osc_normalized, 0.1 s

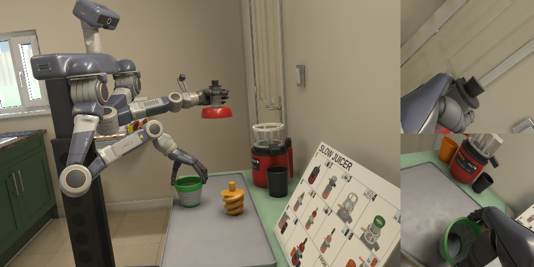R 377 -144 95, -1 0 -100, 98 18 -1, 96, tips 14 -13 122, 22 103 125, 4 104 125, -13 100 121, -28 99 105. L 536 176 388, 99 -17 0, -17 -98 -4, 5, tips 13 -28 121, 17 -52 123, 4 -45 121, -12 -50 122, -30 -51 107. Base. Camera 561 -1261 502, -11 97 -20, 99 9 -10

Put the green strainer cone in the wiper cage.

[0.007, 0.001, 0.062, 0.000, 0.000, 0.000, -0.80, 0.000, 0.000, 0.000, 0.001, -0.006, -0.002, 0.000, 0.000, 0.000, 0.003, -0.017, 0.002, 0.000, -0.004, 0.006, 0.000, 0.000, 0.000, 0.000, 0.000, 0.000, 1.00, 0.000, 0.000, 0.000, 0.000, 0.000, 0.000, 0.000, 0.000, 0.000, 0.000, 0.000, 0.000, 0.000, 0.000, 0.000, 0.000, 0.000, 0.000]
